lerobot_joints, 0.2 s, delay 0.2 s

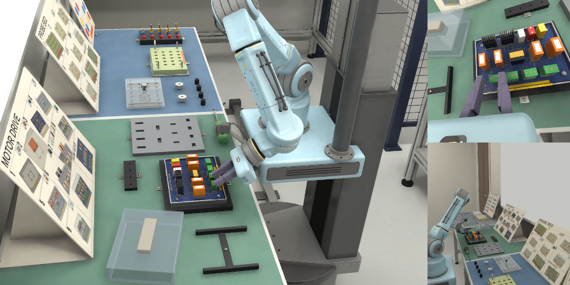R joints -35 43 49 124 -128 96 -60, 350 390 62, 82 0 -58, -1 -100 -1, 25. Torso joints 420. Base. Camera 562 1447 852, -16 -82 -54, -99 16 4
{"j1.pos": -34.5, "j2.pos": 42.5, "j3.pos": 48.9, "j4.pos": 124.5, "j5.pos": -127.9, "j6.pos": 95.6, "j7.pos": -60.4, "grip.pos": 34, "t1.pos": 419.9, "forward.pos": 0.0, "left.pos": 0.0, "turn_left.pos": 0.0}

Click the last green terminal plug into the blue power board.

{"j1.pos": -22.4, "j2.pos": 42.5, "j3.pos": 60.7, "j4.pos": 118.8, "j5.pos": -111.7, "j6.pos": 84.6, "j7.pos": -71.9, "grip.pos": 1, "t1.pos": 420.2, "forward.pos": 0.0, "left.pos": 0.0, "turn_left.pos": 0.0}
